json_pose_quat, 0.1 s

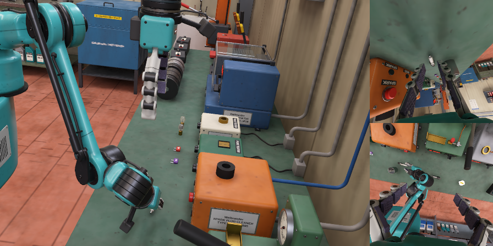R 561 -194 437, 0 0 -100, 0 -100 0, 116. L 542 5 53, 7 70 -71, -99 11 0, 34. Camera 641 -794 693, -3 90 -43, 99 8 10
{"right": {"position": [0.561, -0.194, 0.437], "rotation": [0.000, -1.000, 0.000, 0.001], "gripper": 0.116}, "left": {"position": [0.542, 0.005, 0.053], "rotation": [0.284, -0.618, 0.687, 0.255], "gripper": 0.034}}

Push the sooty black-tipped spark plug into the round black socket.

{"right": {"rotation": [0.000, -1.000, 0.000, 0.000]}, "left": {"position": [0.544, 0.025, 0.031]}}
